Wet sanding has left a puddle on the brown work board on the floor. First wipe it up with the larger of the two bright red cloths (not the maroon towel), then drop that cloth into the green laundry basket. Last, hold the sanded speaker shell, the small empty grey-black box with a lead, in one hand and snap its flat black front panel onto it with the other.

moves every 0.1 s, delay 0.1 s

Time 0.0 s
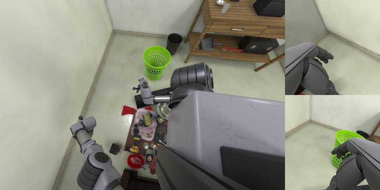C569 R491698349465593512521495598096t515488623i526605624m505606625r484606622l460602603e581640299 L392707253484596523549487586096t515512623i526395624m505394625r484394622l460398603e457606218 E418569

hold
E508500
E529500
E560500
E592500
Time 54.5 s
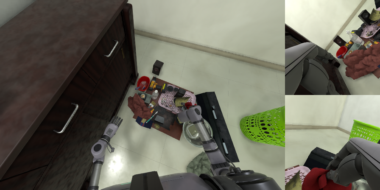C569 R607700299522589540596473509000t514540624i521551626m505549625r489547621l472549610e599642203 L447706262499591542448536422096t515512623i526395624m505394625r484394622l460398603e440639153 E491569

B515483469
R504498504 B518479461
B521476454
B524472447
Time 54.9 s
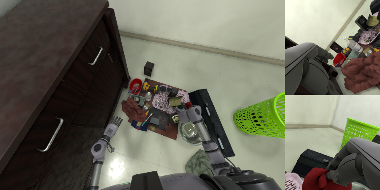C569 R607700300522589540596473509000t514540624i521551626m505549625r489547621l472549609e599642202 L448706263499591542448536423096t515512623i526395624m505394625r484394622l460398603e439639152 E491569

B528468439
B530465434
B532462430
B533460425
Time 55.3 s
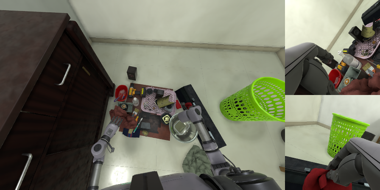C569 R607700299521589540596473510000t514540624i521551626m505549625r489547621l472549609e599642202 L447706262499591542448536423096t515512623i526395624m505394625r484394622l460398603e440639153 E491569

B534459424
B535458422
B536456419
B535456420
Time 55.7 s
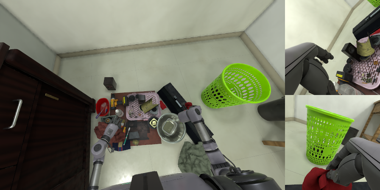C569 R607700300521589540596473510000t514540624i521551626m505549625r489547621l472549610e599642202 L448706262499591542448536422096t515512623i526395624m505394625r484394622l460398603e439639153 E491569

B536456420
B534459423
B533460426
R498501495500501500500 B532461428
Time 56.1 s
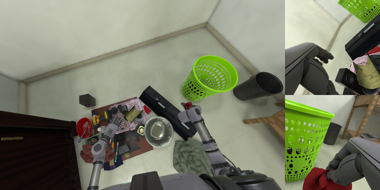C569 R607700300521589540596473510000t514540624i521551626m505549625r489547621l472549610e599642202 L448706263499591542448536423096t515512623i526395624m505394625r484394622l460398603e439639152 E491569

B530464432
R501500500 B528467437
B526470443
B523474450
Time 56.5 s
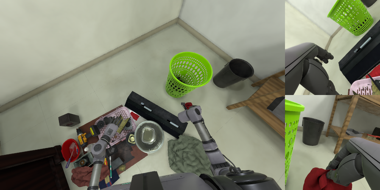C569 R607700300522589540596473509000t514540624i521551626m505549625r489547621l472549610e599642202 L448706263499591542448536423096t515512623i526395624m505394625r484394622l460398603e439639152 E491569

B519479459
B516482466
Ri498474487 B512487475
B508492484
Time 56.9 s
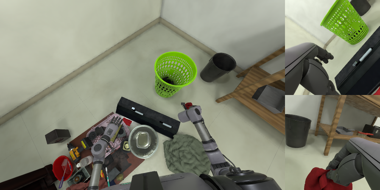C569 R607700300522589540596473509000t514540624i521551626m505549625r489547621l472549610e598642202 L448706262499591542448536422096t515512623i526395624m505394625r484394622l460398603e439639152 E491569

B504496492
hold
hold
hold
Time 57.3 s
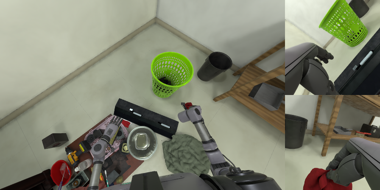C569 R607700300522589540596473509000t514540624i521551626m505549625r489547621l472549610e598642203 L448706262499591542448536422096t515512623i526395624m505394625r484394622l460398603e439639152 E491569

hold
hold
hold
hold
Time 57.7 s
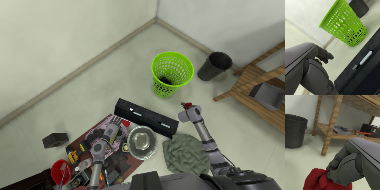C569 R607700300522589540596473509000t514540624i521551626m505549625r489547621l472549610e598642202 L448706262499591542448536423096t515512623i526395624m505394625r484394622l460398603e439639152 E491569

hold
hold
hold
hold
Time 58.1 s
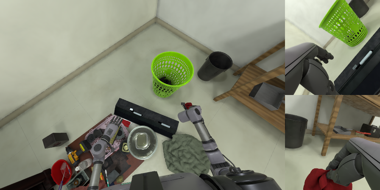C569 R607700300522589540596473509000t514540624i521551626m505549625r489547621l472549610e598642203 L448706262499591542448536423096t515512623i526395624m505394625r484394622l460398603e439639153 E491569

hold
hold
hold
hold
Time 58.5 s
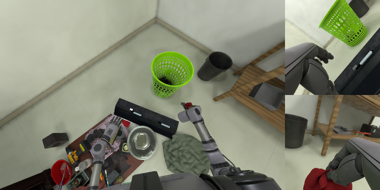C569 R607700300522589540596473509000t514540624i521551626m505549625r489547621l472549610e598642203 L448706262499591542448536423096t515512623i526395624m505394625r484394622l460398603e439639152 E491569

hold
hold
hold
R499494503
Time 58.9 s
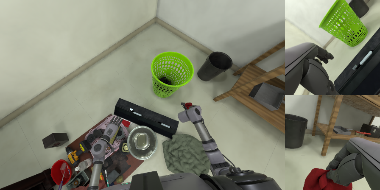C569 R607700300522589540596473509000t514540624i521551626m505549625r489547621l472549610e598642202 L448706262499591542448536423096t515512623i526395624m505394625r484394622l460398603e439639152 E491569

R497487507501500499500
R495475513502499498500
R492465518502499497500
R488453522503499497500
